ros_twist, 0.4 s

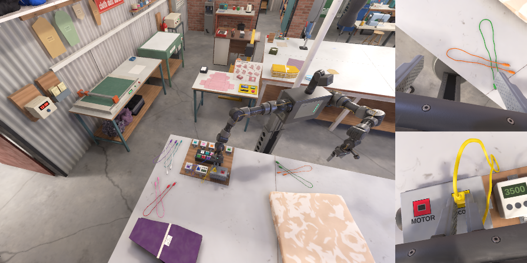R 278 -864 1004, 52 -30 -80, -49 -87 0, 14. L 540 30 1211, 0 0 -100, 0 -100 0, 110. Base. Camera 994 -1199 2391, -64 16 -75, 25 97 -1

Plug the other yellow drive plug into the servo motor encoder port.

right_twist: {linear: {x: 0.002, y: -0.001, z: -0.020}, angular: {x: 0.00, y: 0.00, z: 0.00}}
right_gripper: {position: 0.000}
left_twist: {linear: {x: 0.000, y: 0.000, z: 0.000}, angular: {x: 0.00, y: 0.00, z: 0.00}}
left_gripper: {position: 0.110}
cmd_vel: {linear: {x: 0.000, y: 0.000}, angular: {z: 0.000}}
